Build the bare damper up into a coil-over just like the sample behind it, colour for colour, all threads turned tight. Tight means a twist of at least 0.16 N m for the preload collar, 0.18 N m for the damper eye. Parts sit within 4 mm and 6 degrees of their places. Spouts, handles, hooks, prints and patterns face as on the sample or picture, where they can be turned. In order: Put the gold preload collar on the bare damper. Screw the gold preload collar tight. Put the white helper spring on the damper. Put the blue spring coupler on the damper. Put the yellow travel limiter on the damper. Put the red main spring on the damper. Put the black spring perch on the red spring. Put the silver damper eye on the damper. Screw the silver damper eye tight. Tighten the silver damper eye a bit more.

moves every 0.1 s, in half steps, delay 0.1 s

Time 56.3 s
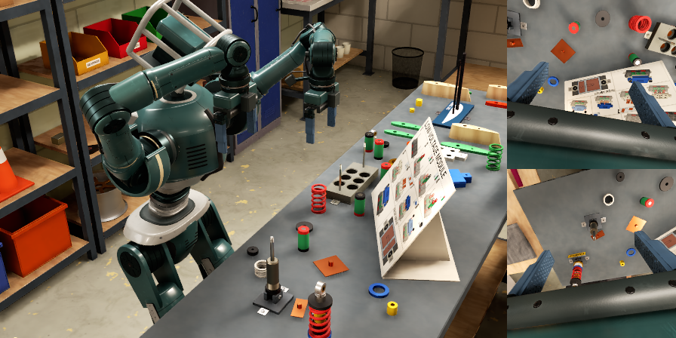C529 R488663576499600500554501584110e422627544 L541683628500600500553500585110e544642701

L500500500500412500460e486480504
L500500500500394500460
L500500500500394500500e480474504
L500500500500392500500
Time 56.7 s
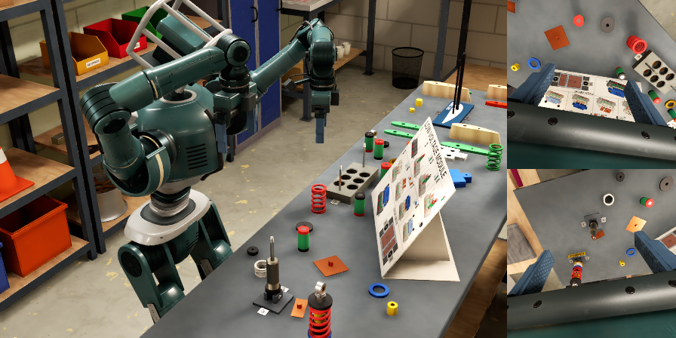C529 R488663576499600500554501584110e422627544 L541683628500600500496500600086e541638702

L500500500500392500500
L500500500500392500500e474472502
L502500501500392500500
L500498500500392500500
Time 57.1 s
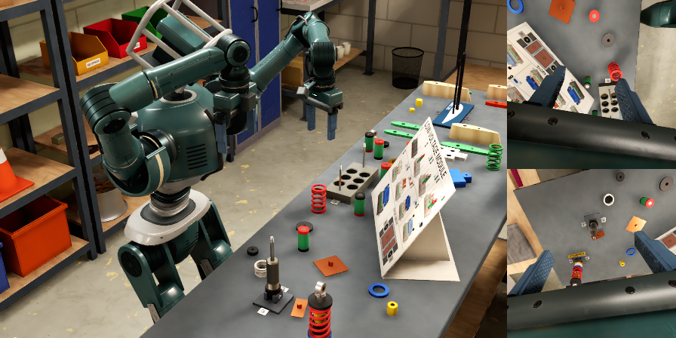C529 R488663576499600500554501584110e422627544 L541683628500600500433500574068e537634702

L500500500500392500500e485486500
L502500501500392500500e489490501
L500500500500392500500e496496501
L500500500501392498500e500500500
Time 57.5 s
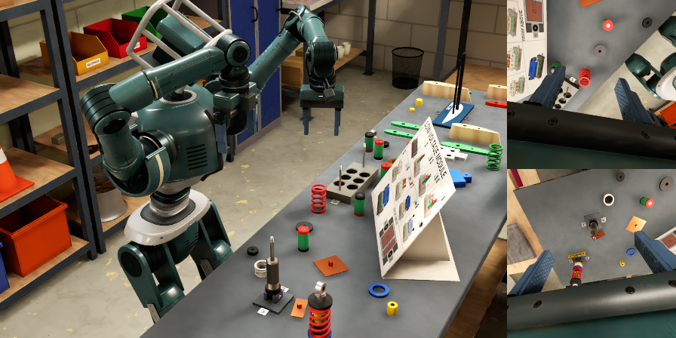C529 R488663576499600500554501584110e422627544 L541683628500600500400500493068e533630702

L504502501501398498540
L520510509498430499540e503504509
L536518520494464498538e519524527
L536528551493476496500e524542562
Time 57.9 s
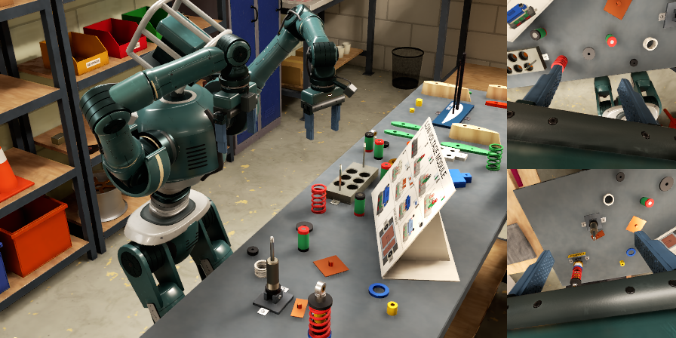C529 R488663575499600500554501584110e422627544 L543684628501600500421500439081e533630703

L528530583492472491478e520558595
L519526598490470491500e511570609
L513524603491468489500e500578611
L511522602493468489500e490584604
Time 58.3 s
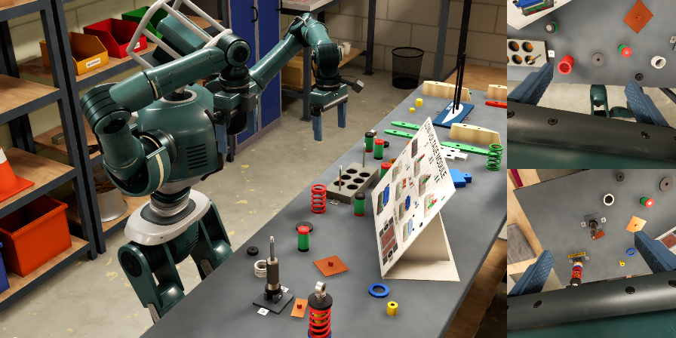C529 R488663576499600500554501584110e422627544 L549690644506600494435500424094e537641721

L511520604495468490500e481590597
L511518604495470490500
L511516604495470488500
L514516605497468489500
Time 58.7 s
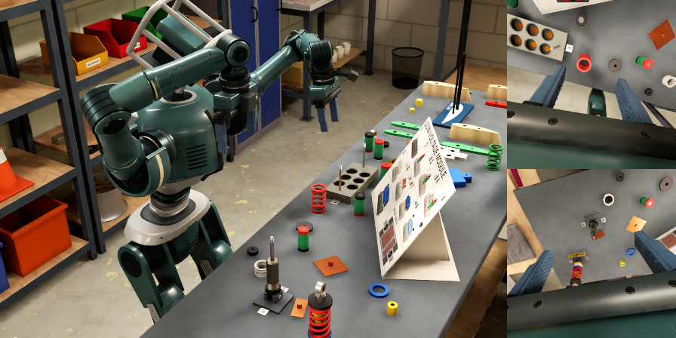C529 R488663576499600500554501584110e422627544 L551695666516598491455499411068e533661742

L519516605498468487500
L523516604498470487500
L527518605500468487500e450592539
L532518603500468487500e441568534
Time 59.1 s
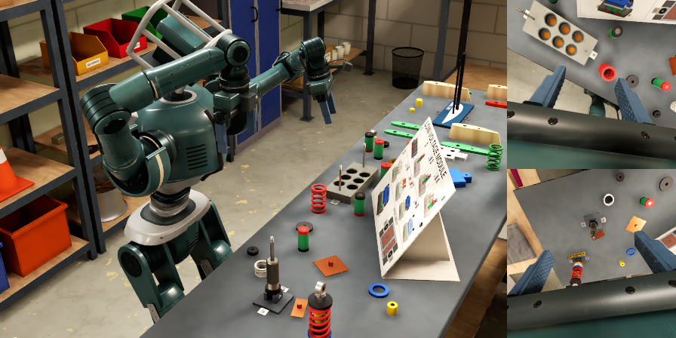C529 R488663576499600500554501584110e422626544 L555699691528596493479499402068e522689756

L537520600502468488500e435544532
L547522595502470488500e433530531
L557524592502468486500e437514526
L565528586502468486500e445494522
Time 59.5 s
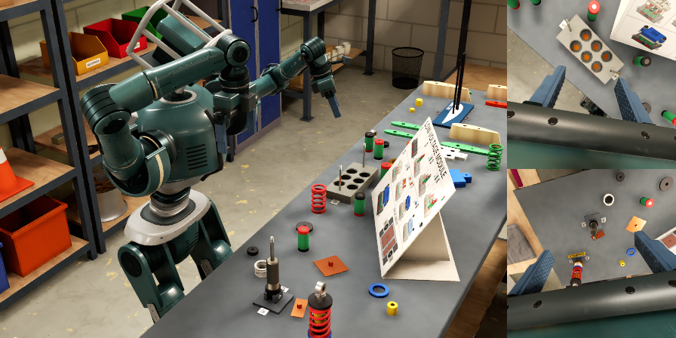C529 R488663576499600500554501584110e422627544 L562703709537593500500499400068e511696761

L573530580502468486500e462486515
L580536572504468487500
L583540562505468485500
L589544551505468485500
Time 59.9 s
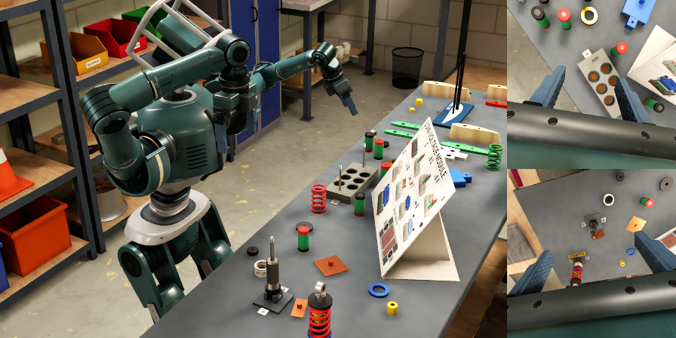C529 R488663576499600500554501584110e422627544 L577710727544589511525500403068e503694765

L592548542506468487500
L591554531506468487500
L589560524506468487500
L583566516508468488500
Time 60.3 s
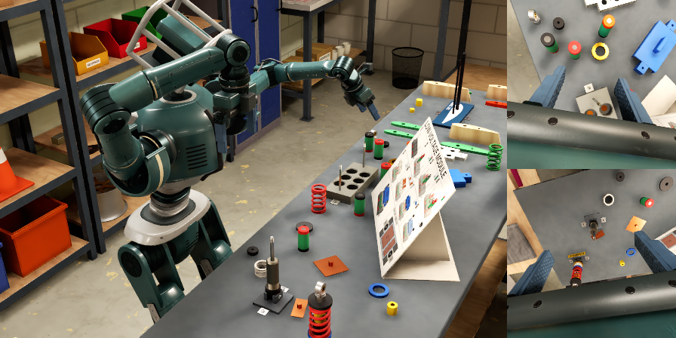C529 R488663576499600500554501584110e422627544 L595720737548584526548500412068e509690763

L580572511508468488500
L574578505510470489500
L565586500509470490500
L551594498509468490500
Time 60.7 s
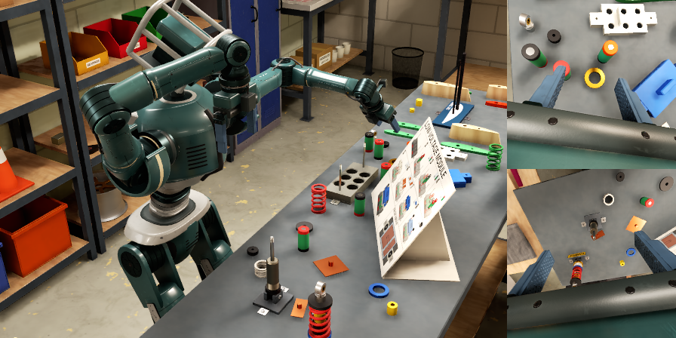C529 R488663576499600500554501584110e422627544 L613737741546577545570500428068e527686753

L537596497509470490500e575500438
L523580495508478494500
L512554495506484496500
L501528496
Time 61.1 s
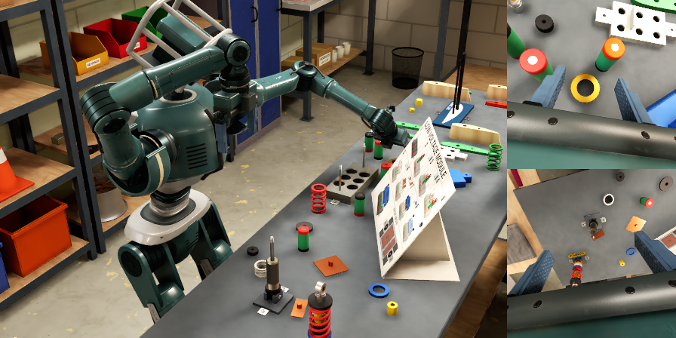C529 R488663576499600500554501584110e422626544 L620755740539571558582500443068e539687742

L501508498
L500502500500500500500
hold
hold
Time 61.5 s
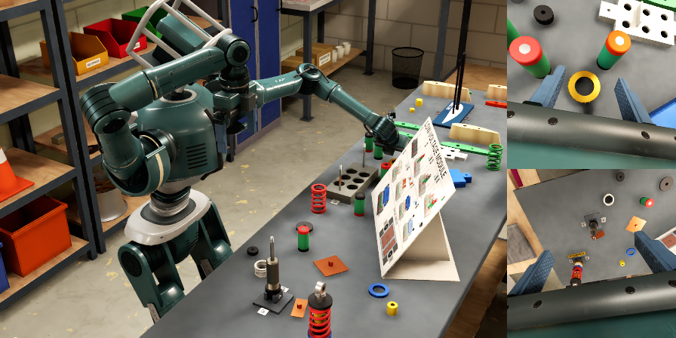C529 R488663576499600500554501584110e422626544 L620757740539571559584500445068e540687741

L499504502
L496510505
L496518507
L496526505
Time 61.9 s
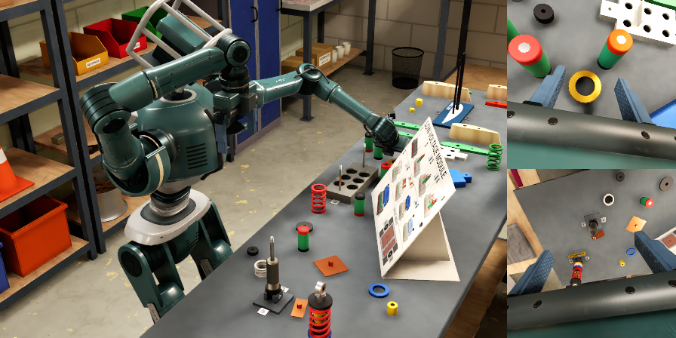C529 R488663576499600500554501584110e422626544 L620758741539571559584500445068e539688741

L499530502
L500530500500500500495
L500522500
L500516500
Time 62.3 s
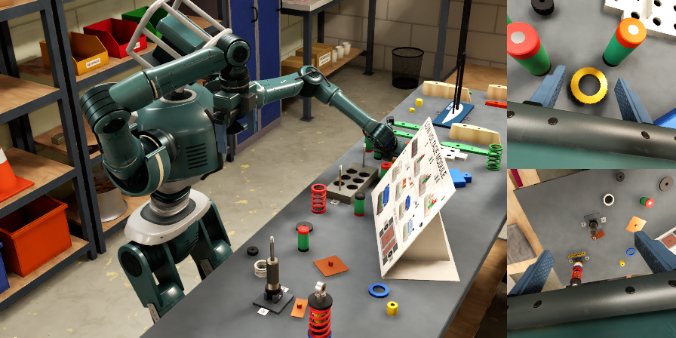C529 R488663576499600500554501584110e422626544 L620764742539570559584500445063e541690739

L500508500
hold
L500500500500500500485
hold
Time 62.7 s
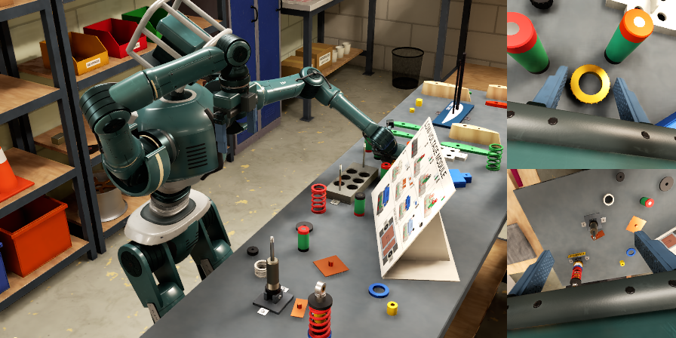C529 R488663576499600500554501584110e422626544 L620766742539571559584500445058e541690739

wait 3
L500500500500500500494
hold
hold
L499478497500502500500
L499452496500506500500
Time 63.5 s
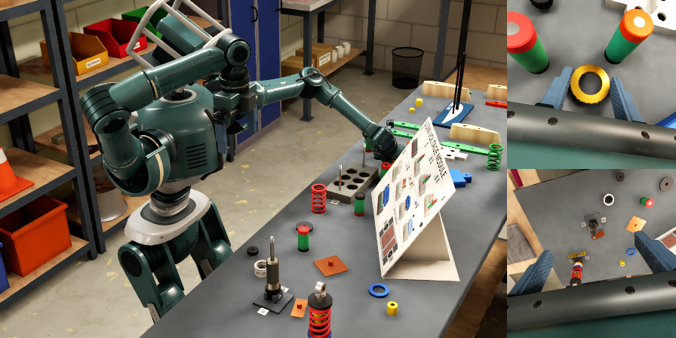C529 R488663576499600500554501584110e422626544 L620766742539571559584500446052e541690739

L500428487500518500500
L499416477500530500500
L498414466500536500500
L497416457500538500500
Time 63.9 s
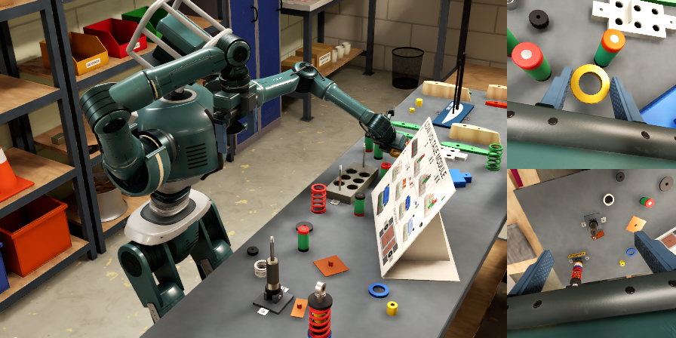C529 R488663576499600500554501584110e422626544 L619750738548571552574500433052e533686748

L494420446500538500500
L492426441500536500500
L487432435500536500500
L484438432500536500500
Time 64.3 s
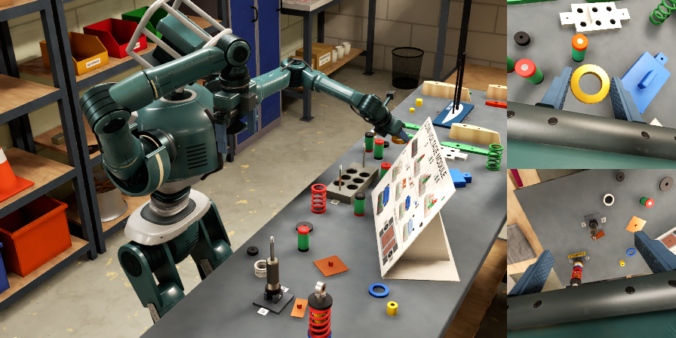C529 R488663576499600500554501584110e422626544 L618733726560571537552500415052e527685753

L481442427500538500500
L478446424500538500500
L476450423500536500500
L474454422500536500500
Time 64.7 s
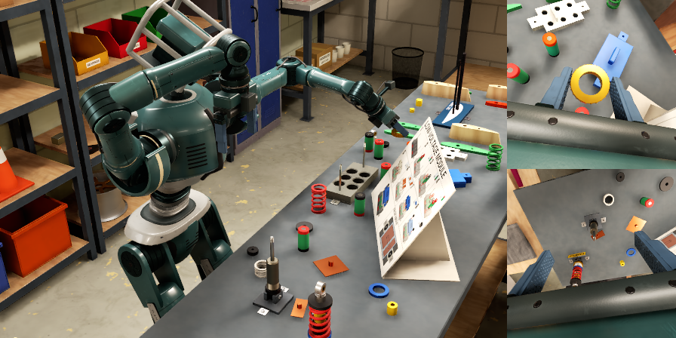C529 R488663576499600500554501584110e422626544 L614722712568571521530500405052e525685754

L471458419500538500500
L467460420500538500500
L464462417498538499500
L463466419497536501500
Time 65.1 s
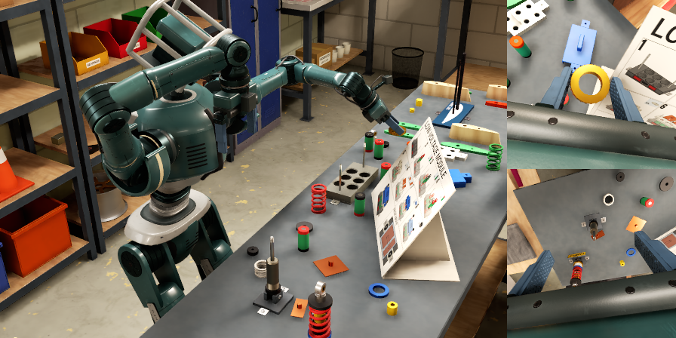C529 R488663576499600500554501584110e422626544 L608713695571570502502501400052e526684754

L459470418499538502500
L457472417500538500500
L455474418500538500500
L453476418500536500500
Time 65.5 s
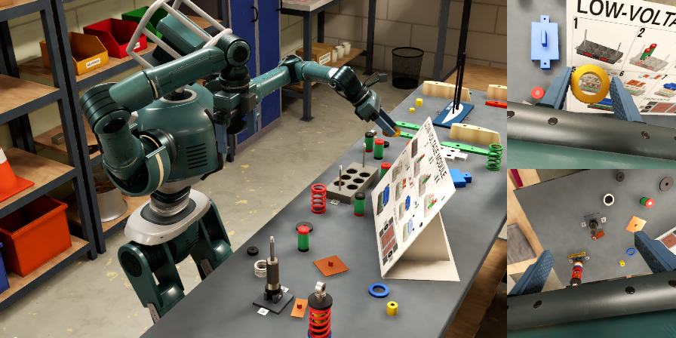C529 R488663576499600500554501584110e422626544 L599706677569571482475500403052e528683752

Re500502500 L452478420500536500500e518484483
L450480419500538500500e518480483
L448480420498538499500
L445488422499538502500
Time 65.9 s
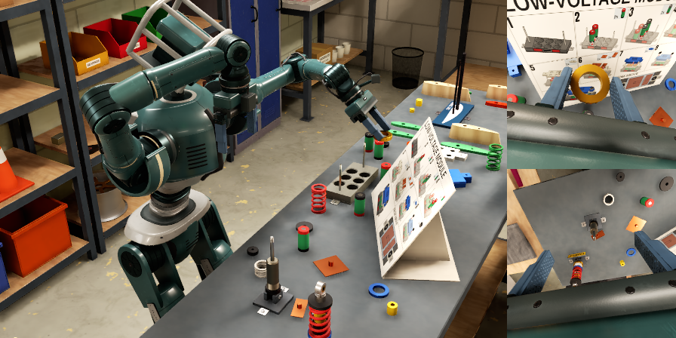C529 R488663576499600500554501584110e422627544 L589701660561571465449501414052e533680748

L445490423499538502500
L443490423500538500500
L440490424500536500500
L438492424500536500500e526478464
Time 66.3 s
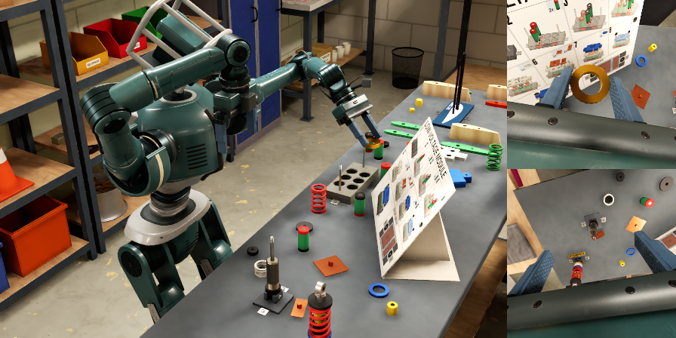C529 R488663576499600500554501584110e422627544 L578698643549571449428500431052e538677742

L438496424499538502500e524476464
L440498426497538501500
L437500427498538499500
L437500429500536500500
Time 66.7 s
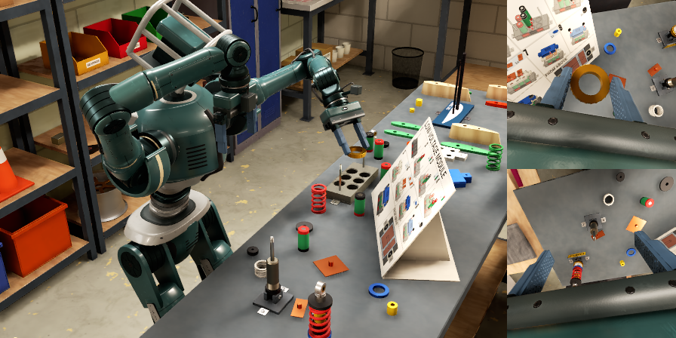C529 R488663576499600500554501584110e422627544 L564697626533571437411500454052e544672734

L435504429500538500500
L437506427500538500500
L437508429499536502500e525488441
L434510431499536502500e523488436
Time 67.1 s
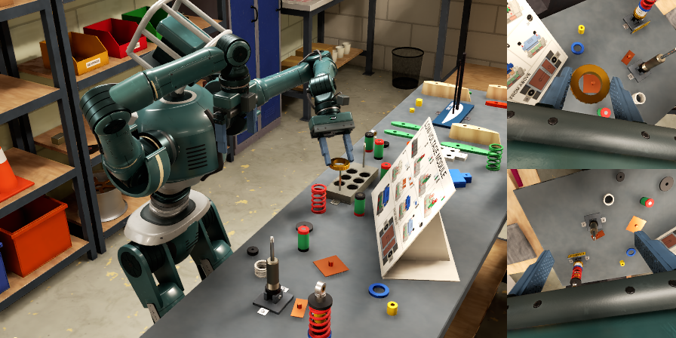C529 R488663576499600500554501584110e422627544 L549698609512571431401500483052e551669719

L433512432498538499500e520494431
L434516431498538499500e519502426
L436518431498538499500e517506421
L437520434500536500500
